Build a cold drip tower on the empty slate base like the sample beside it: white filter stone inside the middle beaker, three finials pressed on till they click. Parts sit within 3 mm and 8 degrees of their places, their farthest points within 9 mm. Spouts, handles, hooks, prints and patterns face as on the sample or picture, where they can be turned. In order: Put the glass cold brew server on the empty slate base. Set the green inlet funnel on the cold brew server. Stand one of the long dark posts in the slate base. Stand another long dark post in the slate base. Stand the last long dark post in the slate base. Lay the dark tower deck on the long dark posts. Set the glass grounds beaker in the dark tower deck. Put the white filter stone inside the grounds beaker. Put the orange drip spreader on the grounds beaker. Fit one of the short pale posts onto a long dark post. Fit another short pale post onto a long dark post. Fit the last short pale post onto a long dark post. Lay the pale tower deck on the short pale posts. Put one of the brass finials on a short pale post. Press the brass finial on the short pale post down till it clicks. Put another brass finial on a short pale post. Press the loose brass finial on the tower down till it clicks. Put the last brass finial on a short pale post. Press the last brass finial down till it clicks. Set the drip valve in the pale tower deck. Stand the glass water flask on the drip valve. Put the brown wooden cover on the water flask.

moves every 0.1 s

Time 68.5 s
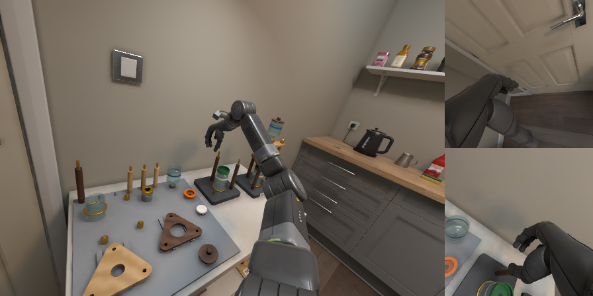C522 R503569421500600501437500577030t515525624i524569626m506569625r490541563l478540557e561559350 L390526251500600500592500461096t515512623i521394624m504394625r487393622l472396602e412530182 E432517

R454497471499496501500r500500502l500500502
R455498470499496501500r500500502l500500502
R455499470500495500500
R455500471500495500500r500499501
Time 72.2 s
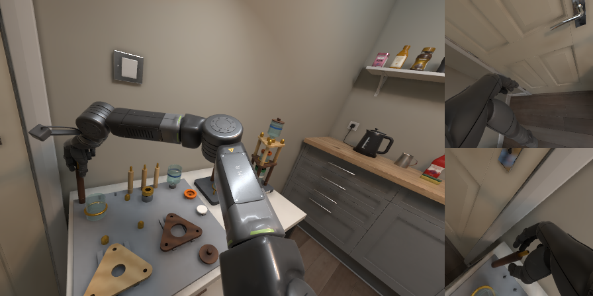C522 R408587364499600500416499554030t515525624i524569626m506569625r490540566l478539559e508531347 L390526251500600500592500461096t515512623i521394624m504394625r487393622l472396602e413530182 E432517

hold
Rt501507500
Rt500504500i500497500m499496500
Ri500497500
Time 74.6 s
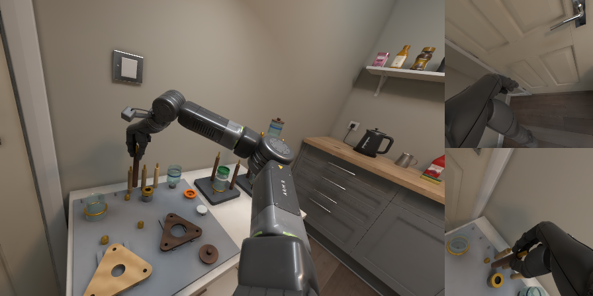C522 R447571378497600501416497554011t515533625i521559627m504558627r490540566l478539559e545540352 L390526251500600500592500461096t515512623i521394624m504394625r487393622l472396602e413530182 E432517

R552494517501500500500
R552495517501500501500
R552496517
R552496517
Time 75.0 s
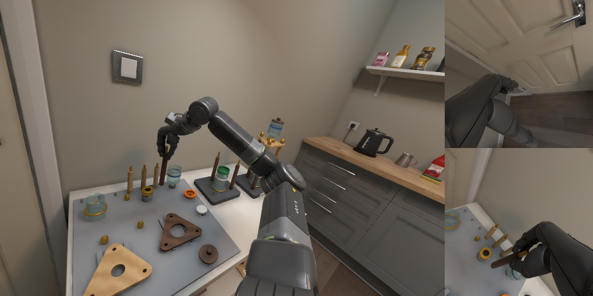C522 R469569386496600501416496554011t515533625i521559627m504558627r490540566l478539559e559556351 L390526251500600500592500461096t515512623i521394624m504394625r487393622l472396602e412530182 E432517

R552497517
R553498518500500500500e515530492
R552499518
R553500518
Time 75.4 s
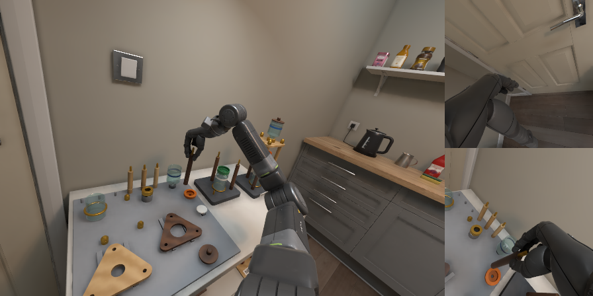C522 R491569393495600501416495554011t515533625i521559627m504558627r490540566l478539559e565570348 L390526251500600500592500461096t515512623i521394624m504394625r487393622l472396602e412530182 E432517

R552501518
R551504517500500500500
R545507515
R539510513501500500500
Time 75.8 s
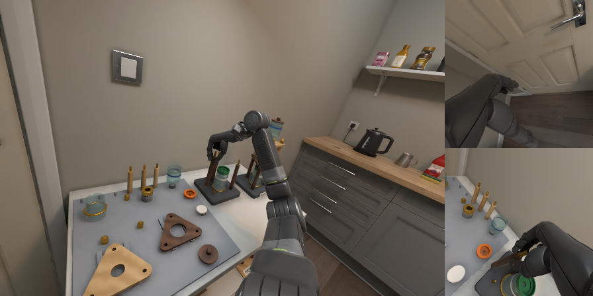C522 R511572401494600501416495554011t515533625i521559627m504558627r490540566l478539559e567579345 L390526251500600500592500461096t515512623i521394624m504394625r487393622l472396602e412530182 E432517

R525512508
R512511503
R504506500
hold
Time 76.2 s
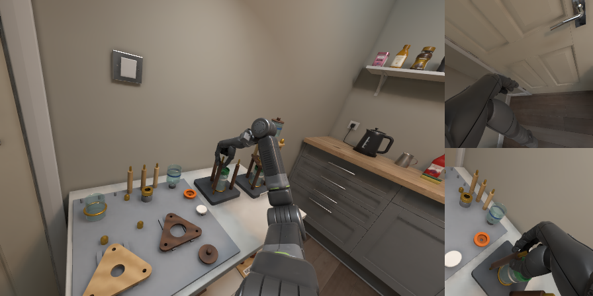C522 R518577403494600502416494554011t515533625i521559627m504558627r490540566l478539559e568583343 L390526251500600500592500461096t515512623i521394624m504394625r487393622l472396602e412530182 E432517

hold
hold
R500499499500500499500
R499500499499500497500
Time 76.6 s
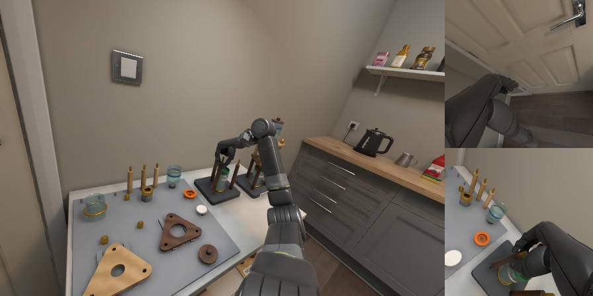C522 R518577403496600501416495554011t515533625i521559627m504558627r490540566l478539559e568583343 L390526251500600500592500461096t515512623i521394624m504394625r487393622l472396602e412530182 E432517

R499501499
R499502499
R500503499
R501504499
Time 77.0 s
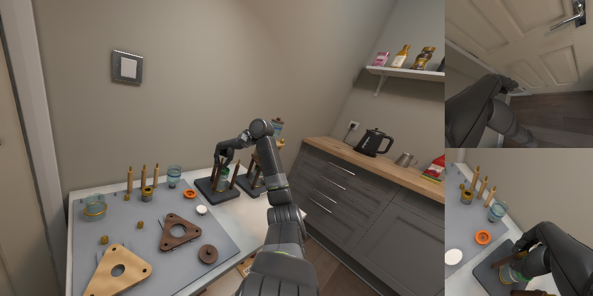C522 R518579403497600501416497554011t515533625i521559627m504558627r490540566l478539559e568582343 L390526251500600500592500461096t515512623i521394624m504394625r487393622l472396602e412530182 E432517

R501504498
R501504498
R500503499
R500498499
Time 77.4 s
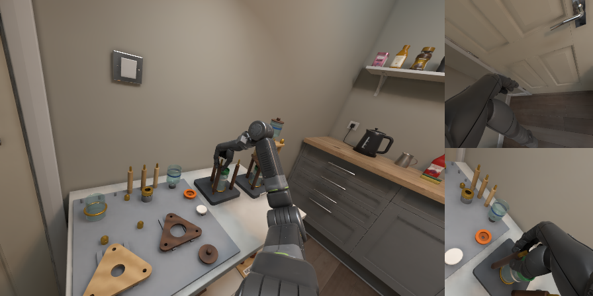C522 R518580403497600501416497554011t515533625i521559627m504558627r490540566l478539559e569584343 L390526251500600500592500461096t515512623i521394624m504394625r487393622l472396602e412530182 E432517

R501498499
hold
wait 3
Rt499502499
Rt500501500i500499500m500498500
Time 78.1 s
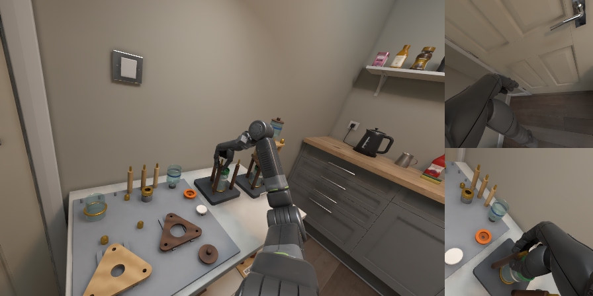C522 R518580403497600501416497554012t515531625i521559627m504557627r490540566l478539559e569583342 L390526251500600500592500461096t515512623i521394624m504394625r487393622l472396602e412530182 E432517

Rt500501500i500501500m500501500
Rt501500500m500502500
Rt500499500i500502500m500502500
Rt500498500i499503500m500502500
Rt500496500i499504500m499504500
Rt500496499i501505499m501506499
